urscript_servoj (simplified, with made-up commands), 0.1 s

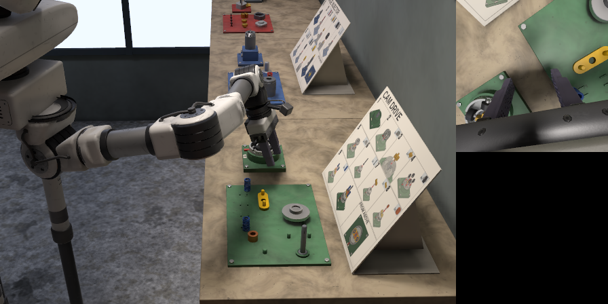R joints 8 105 -92 102 -94 87 98, 678 344 964, 32 -1 -95, -6 -100 -1, 57. Torso joints 625. Base. Camera 924 -1001 1734, -23 84 -49, 97 26 -1
servoj([0.1389, 1.8320, -1.6053, 1.7717, -1.6453, 1.5188, 1.7047])
rq_move(123)
set_torso([0.625])
set_base([0.000, 0.000, 0.0000])

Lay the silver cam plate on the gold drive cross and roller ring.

servoj([0.2980, 1.8127, -1.5914, 1.8423, -1.6742, 1.4364, 1.4681])
rq_move(105)
set_base([0.000, 0.000, -0.0001])
